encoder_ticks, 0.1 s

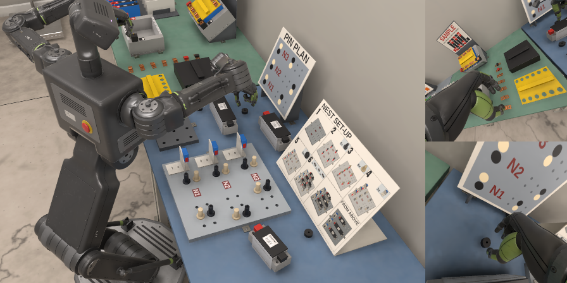R joints 95 17 -119 74 -113 82 -67, 591 -178 35, -6 -7 -100, 62 -78 2, 26, tips 15 18 124, 15 76 125, 6 43 74, -10 40 66, -21 39 60. L joints 85 85 -70 111 92 -67 7, 444 375 220, 0 -1 -100, -94 35 -1, 34, tips 15 -23 124, 24 -72 125, 6 -71 125, -10 -40 66, -21 -39 59. Torso joints 446. Base. Camera -601 -982 1174, 56 46 -69, 63 -77 0
3125,2240,690,2890,768,2984,1290,26,15,18,124,15,76,125,6,43,74,-10,40,66,-21,39,60,3020,3016,1253,3310,3092,1281,2122,34,15,-23,124,24,-72,125,6,-71,125,-10,-40,66,-21,-39,59,446,0,0,2048

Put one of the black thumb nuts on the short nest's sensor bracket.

3116,2234,688,2884,764,2980,1296,26,15,18,124,15,76,125,6,43,73,-10,40,66,-21,39,60,3020,3016,1253,3310,3092,1281,2122,34,15,-23,124,24,-71,125,6,-72,125,-10,-40,65,-21,-39,59,446,0,0,2048
